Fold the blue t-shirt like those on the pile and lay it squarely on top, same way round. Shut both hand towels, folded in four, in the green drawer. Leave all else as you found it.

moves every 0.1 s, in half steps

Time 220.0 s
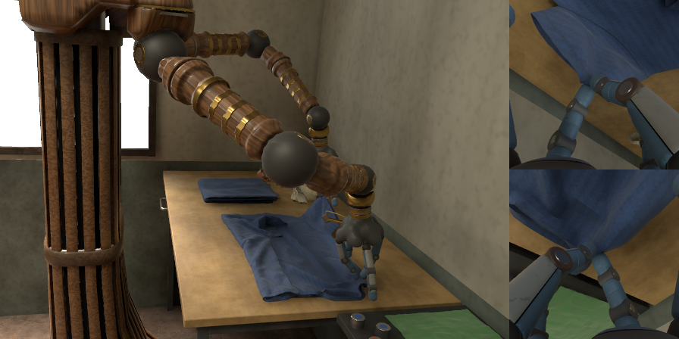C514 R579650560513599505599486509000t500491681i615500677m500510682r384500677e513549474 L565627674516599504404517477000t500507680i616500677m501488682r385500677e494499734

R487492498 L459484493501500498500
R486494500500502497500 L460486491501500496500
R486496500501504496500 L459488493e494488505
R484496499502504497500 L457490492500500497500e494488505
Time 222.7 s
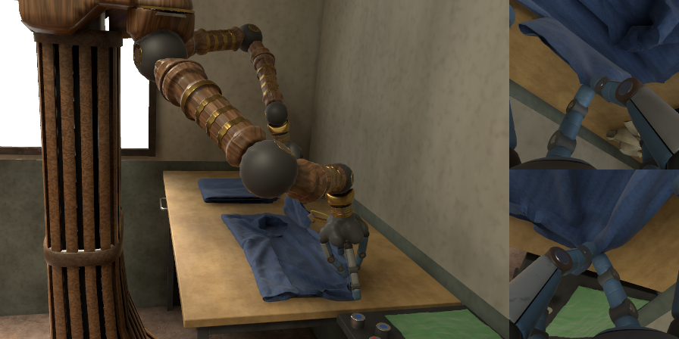C514 R570648557523597507597477500000t500491681i615500677m500510682r384500677e503553466 L534624667526596506406527477000t500506680i616500677m501488682r385500677e486494741

R487502498 L461508492500500497500e497514508
R487502498501502498500 L461510492501500496500
R487502501502504497500 L465510495
R487504501501504496500 L464512492502500497500
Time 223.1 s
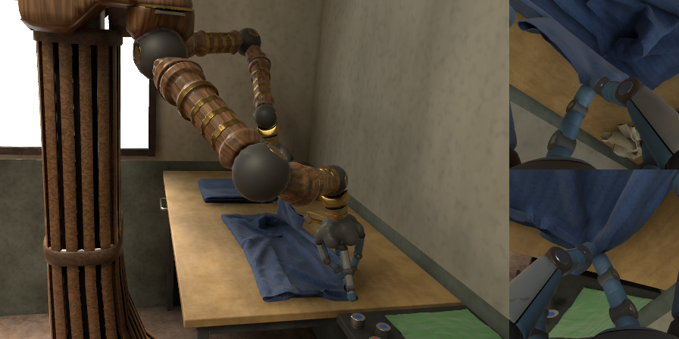C514 R568649557525597507597475497000t500491681i615500677m500510682r384500677e500554465 L527626665528596507407529477000t500506680i616500677m501488682r385500677e486498743

R488502499 L466514493
R490504498501502498500 L466516493501500496500e500524503
R490504498502504497500 L467516494501500496500e502522501
R488504499502504497500 L469516493
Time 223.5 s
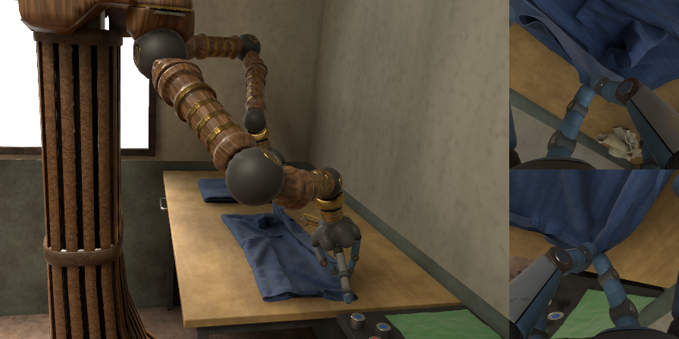C514 R566650557527596508596473494000t500491681i615500677m500510682r384500677e497556464 L520629664531595507408532478000t500506680i616500677m501488682r385500677e486503743

R488504499501504496500 L470518494502500497500
R490506498 L471522497501500496500
R491506499501502498500 L473522496501500496500
R490506500502504497500 L473522496
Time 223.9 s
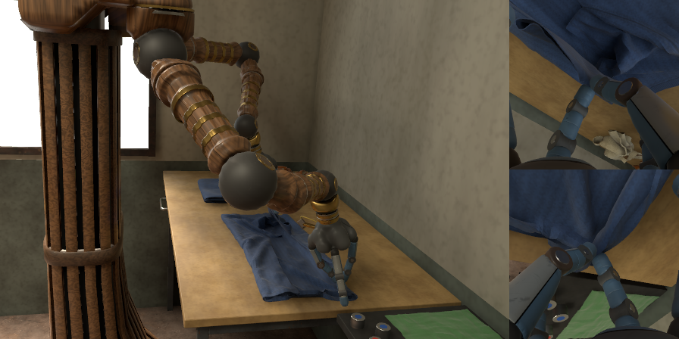C514 R564652556529595508596472492000t500491681i615500677m500510682r384500677e494558463 L514634662534594508409535478000t500506680i616500677m501488682r385500677e485511744

R491506499 L475522494501500496500e502530497
R491506499501502496500 L476524496
R491508499501504496500e496506499 L479526495501500496500
R493508500e497508500 L481526496
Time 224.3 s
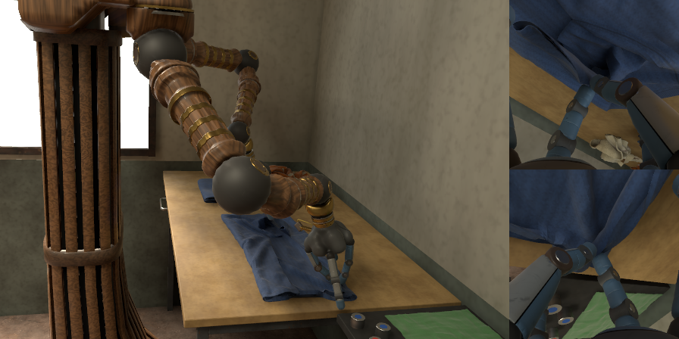C514 R563654556532594508594469489000t500491681i615500677m500510682r384500677e491560462 L510640661536593509410537478000t500506680i616500677m501488682r385500677e485519743

R494508501501502498500e493510503 L482526497501500498500
R494508501502504497500e490512503 L484526499502500497500
R493508500 L484528499501500496500
R494508498501502496500 L487528498501500496500
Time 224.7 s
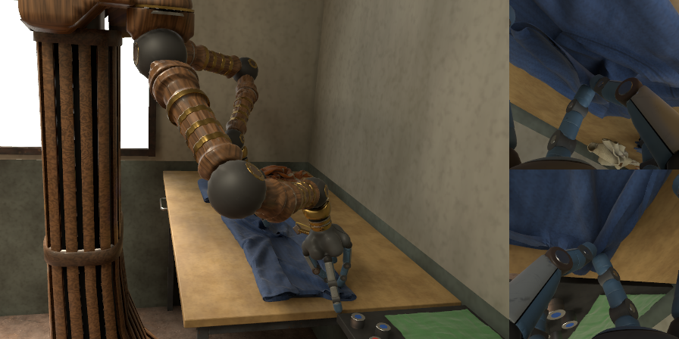C514 R562656556533594508594468487000t500491681i615500677m500510682r384500677e489563462 L507645661538592509411539478000t500506680i616500677m501488682r385500677e485526742

R496508499501504496500 L490528500501500496500
R496510502 L493530500e500526493
R496510502501504498500 L493530500501500496500e501526491
R497508500502504497500 L494528501
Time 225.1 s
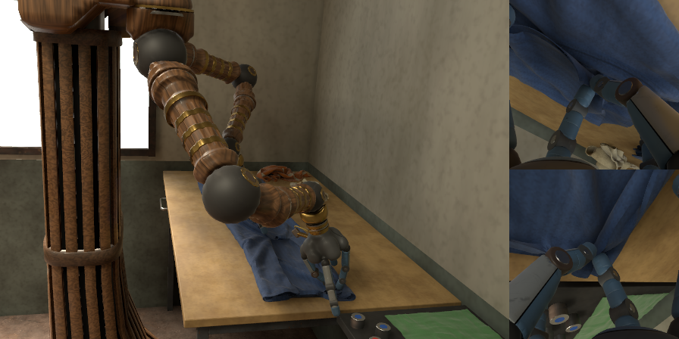C514 R562658556536593508593466484000t500491681i615500677m500510682r384500677e487565463 L506652660541591510412542479000t500506680i616500677m501488682r385500677e484533741

L497516500
hold
hold
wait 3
R498500499 L500500500
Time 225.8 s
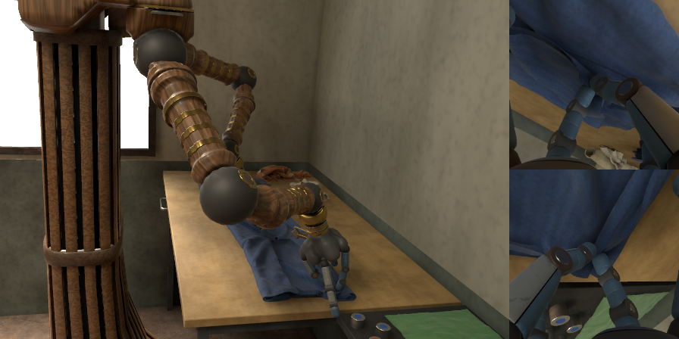C514 R562659556537593508592465483000t500491681i615500677m500510682r384500677e486566462 L506654660541591510412542479000t500506680i616500677m501488682r385500677e484535741

hold
hold
hold
R496498502 L496498499
R493498500t500507495i506500497m500488492r494500497 L491498499t500496496i505500498m499512491r494500497
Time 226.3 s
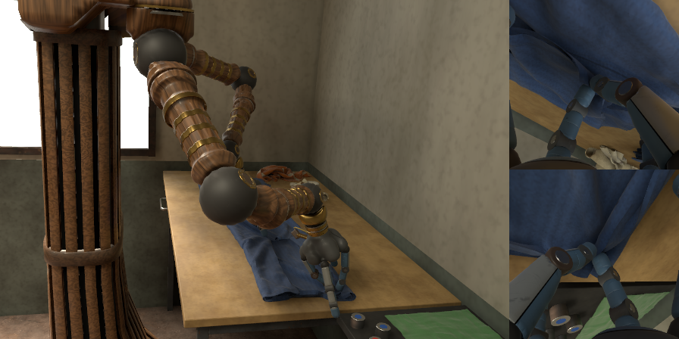C514 R562659555537593508592465483000t500491681i615500677m500510682r384500677e486566462 L506654660541591510412542479000t500506680i616500677m501488682r385500677e484535741

R491498499t500488499i516500491m500510497r481500490 L491498499t500515500i518500490m499492496r481500490
R491498499t500475499i523500487m500526497r478500487 L490498500t500529502i522500487m499472500r480500489
R491496499t500471499i519500488m500531499r479500487 L490498500t500531500i525500483m500471499r479500487
R491496499t500478499i514500490m500525500r485500489 L493498500t500522499r485500489
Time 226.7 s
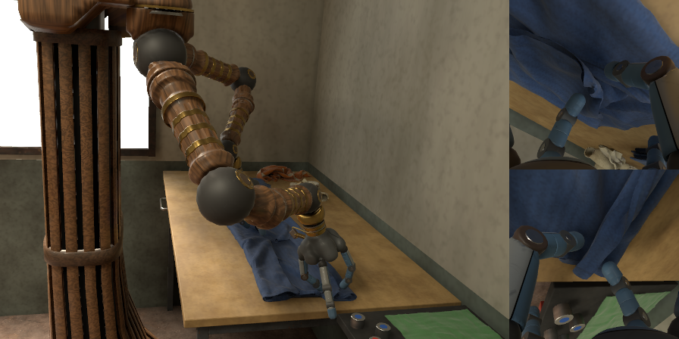C514 R560659555537593508592465483038t500470680i636500666m500528679r364500665e484566462 L504654660541591510412542479041t500531681i637500665m500470680r365500666e483536741

R491498499t500490499i510500492r490500492 L493498500t500509498m500490499r489500491
R490498500t500495499m500504499 L491498499m500497500
R488496499 L488496499
R487492498t500497500 L485494497r498500498
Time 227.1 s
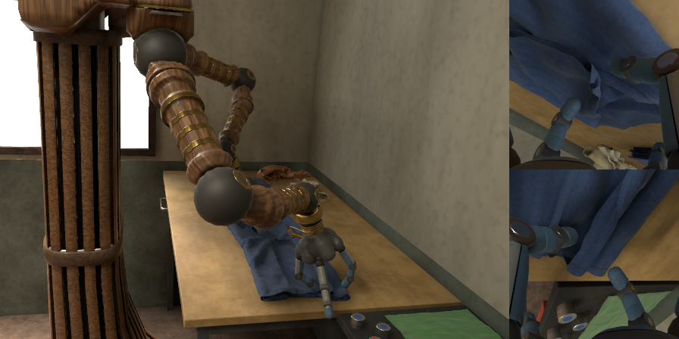C514 R558658555537593508592465483061t500460678i646500657m500540679r355500659e483566461 L503653659541591510412542479060t500540679i646500658m500460679r356500659e483536741

R482488497 L481490496e502500497
R481486496t500500501 L481486496e504496498
R481480496 L481482496r497500497e503494500
R480476498t500501500 L479478495
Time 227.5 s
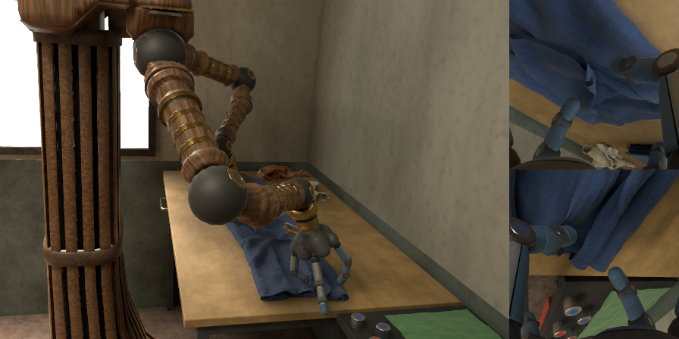C514 R554655554537593508592465483061t500459679i646500658m500540678r355500659e481565459 L498650658541591510412542479060t500540679i646500658m500460679r356500660e483536741

R481472496t500501500 L481472496
R481466499499498502500 L484468499
R483458507495490507500e529466493 L491466499499502504500
R482454515494484513500e552452499 L501466498498502510500
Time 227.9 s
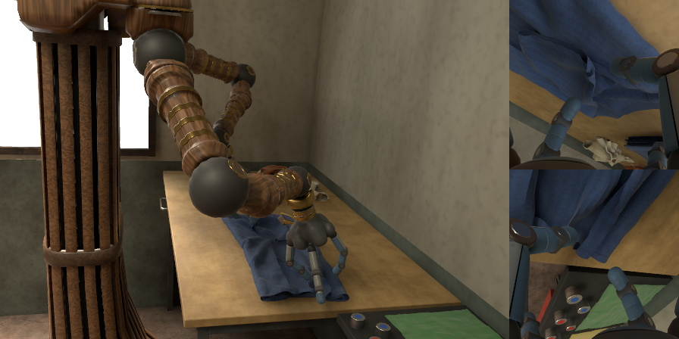C514 R551647554534594508594467489060t500460679i646500658m500540678r355500659e482560456 L496643658539592509411540479060t500540679i646500658m500460679r356500660e483533742

R483452520491480516500e561448504 L508466499497500515500
R483450520491478516500e565444509 L507464497497502515500
R481446521492476519500e565442511 L508462496497502515500
R479442520491474520500e565442516 L508458496496502517500
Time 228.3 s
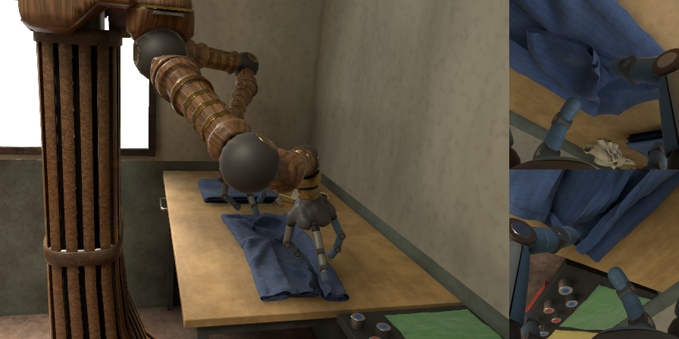C514 R546636558520598507598480507060t500460679i646500658m500540678r355500659e494548457 L498635657528596507407529479060t500540679i646500658m500460679r356500660e485521743

R482442519491472520500e566440521 L509456494496502519500
R483442517490472522500 L510456492496502519500
R484444513490472522500e540468516 L513456492495502518500e506430495
R486444510492470521500e549446524 L513454495495502518500
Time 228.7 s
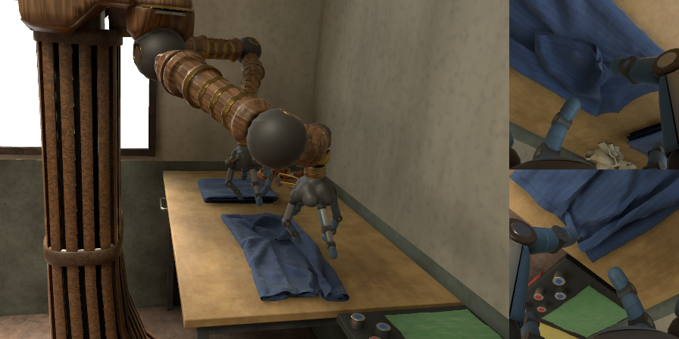C514 R542624561504600502596496529060t500460679i646500658m500540678r355500659e506537462 L500626655515599503403515480060t500540679i646500658m500460679r356500660e487506743

R488446504496468519500 L513452492496502519500
R489448502499466516500 L514452490495504521500
R488448499501464516500 L517452490493506520500
R488450499503464517500 L517452490495506518500
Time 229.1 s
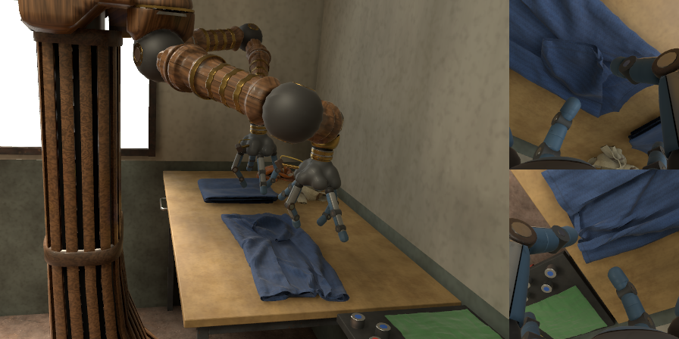C514 R540612561491600501584507553060t500460679i646500658m500540678r355500659e512525463 L504615652500600499401500483060t500540679i646500658m500460679r356500660e487493741

R488452499503464517500 L517454490495506518500e501462491
R490454500502466514500 L518454488495506518500
R491458499502466514500 L518456488495506518500
R488460499502466514500 L518458488495506518500
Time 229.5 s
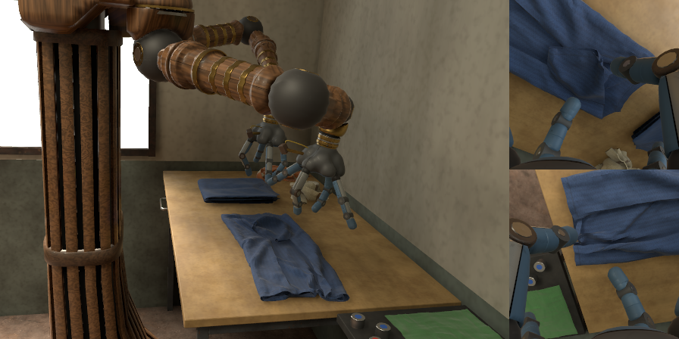C514 R538603560480598499566514574060t500460679i646500658m500540678r355500659e514519464 L507605649486599496402486488060t500540679i646500658m500460679r356500660e487487739

R488462499502468514500e519476515 L519460487496504517500
R491464499501470513500 L516460487496504517500e511500488
R491468499501472513500 L516462487494506515500e512500486
R491470499502474511500 L516464487495506514500e512506489
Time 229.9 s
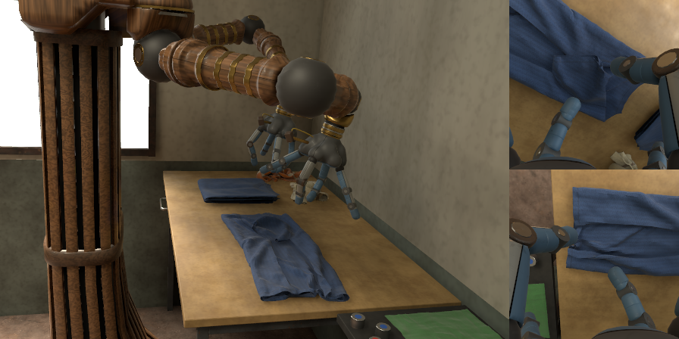C514 R536595560471596495546518587060t500460679i646500658m500540678r355500659e517514467 L512597646474596493404474493060t500540679i646500658m500460679r356500660e488486737

R491474499502476511500 L515468489495504514500e515510486
R491478499500478510500 L514472490496502512500e514510488
R494488501501486506500 L506484495498502506500
hold
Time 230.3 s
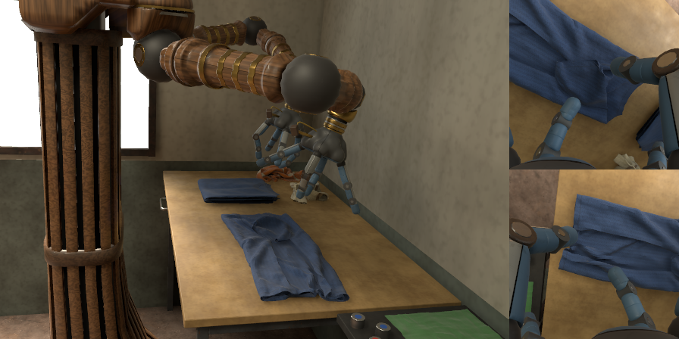C514 R535592559467594492533519593060t500460679i646500658m500540678r355500659e519513469 L514592644467594492406467496060t500540679i646500658m500460679r356500660e491487735

R497498500 L497498500
L497498500
B499500499
B498502492
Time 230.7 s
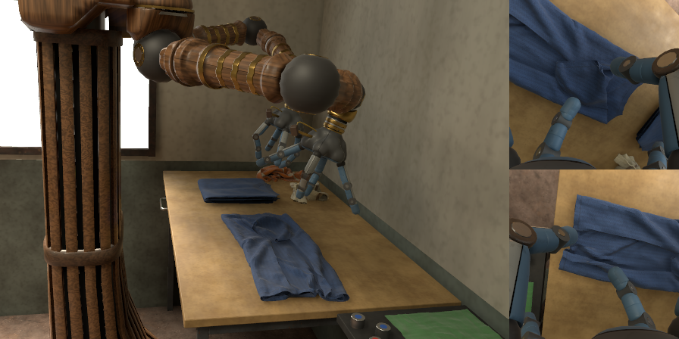C514 R534592559467594492533519592060t500460679i646500658m500540678r355500659e519513469 L514592644467594492406467496060t500540679i646500658m500460679r356500660e491487735

B496507478
B494512461
B492515448
B491518439
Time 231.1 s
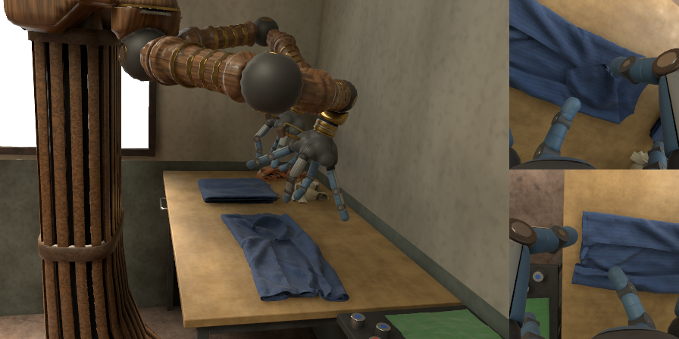C514 R524592547466594497545519587060t500460679i646500658m500540678r355500659e501513461 L515592634467594496406467508060t500540679i646500658m500460679r356500660e501487729

B490520434
B490521432
B490519434
B491517440
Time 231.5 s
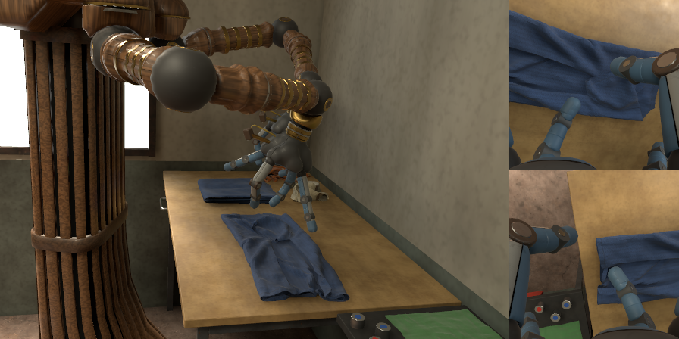C514 R505592531466594504562519576060t500460679i646500658m500540678r355500659e465513452 L513592618466594503409467527060t500540679i646500658m500460679r356500660e520487714

B493514451
B495511464
B497506479
hold
